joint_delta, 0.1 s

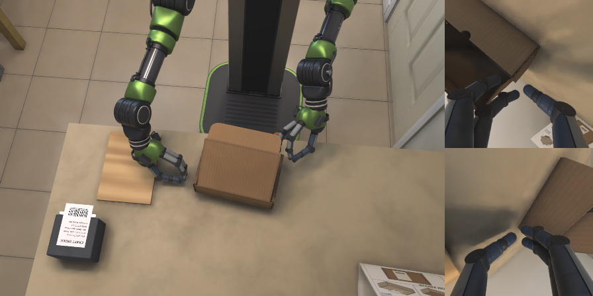R joints 12 7 74 21 -51 -115, 593 -179 35, 34 76 -55, -44 65 62, 7, tips 0 -13 145, 12 12 147, -12 11 147. L joints -14 -21 102 -34 -44 -26, 504 132 85, 84 -39 -38, 11 81 -58, 21, tips 0 16 145, 12 -38 148, -12 -5 146. Torso joints 781. Base. Camera 947 14 1193, -37 -7 -93, -13 99 -2

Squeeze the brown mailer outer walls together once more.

R500501499500500500501t500500500i500500500m500500500 L604490515645568279500t500500500i500500499m500500500 B500500500
